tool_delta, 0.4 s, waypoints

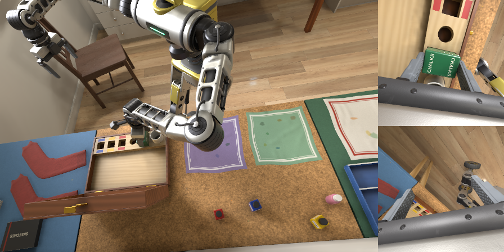R -623 523 630, 0 100 0, 40 0 92, 110. L -326 722 361, -26 97 -2, -8 0 100, 61. Base. Camera 793, -14 87 47, 99 16 0

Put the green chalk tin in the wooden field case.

L496500515500500500491 B500500500
